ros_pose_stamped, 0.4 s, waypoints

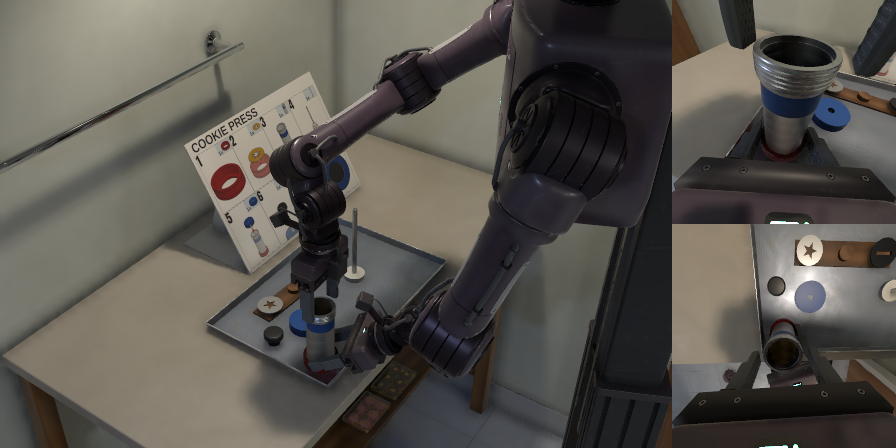R 404 -39 142, 1 0 -100, -36 -93 0, 68. L 402 -38 26, 85 -11 -52, -12 -99 1, 62. Base. Camera 183 1030 1082, 15 -80 -58, -98 -18 0
right_pose: {position: {x: 0.4040, y: -0.0391, z: 0.1415}, orientation: {x: 0.983, y: -0.185, z: 0.003, w: 0.000}}
right_gripper: {position: 0.0678}
left_pose: {position: {x: 0.4017, y: -0.0377, z: 0.0265}, orientation: {x: 0.869, y: -0.052, z: 0.491, w: 0.033}}
left_gripper: {position: 0.0620}
base: {forward: 0.0000, left: 0.0000, turn_left: 0.000}

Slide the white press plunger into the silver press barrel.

right_pose: {position: {x: 0.4030, y: -0.0901, z: 0.1815}, orientation: {x: 0.993, y: 0.119, z: 0.000, w: 0.000}}
right_gripper: {position: 0.0278}
left_pose: {position: {x: 0.4020, y: -0.0379, z: 0.0258}, orientation: {x: 0.867, y: -0.056, z: 0.493, w: 0.033}}
left_gripper: {position: 0.0522}
base: {forward: -0.0007, left: 0.0004, turn_left: 0.000}
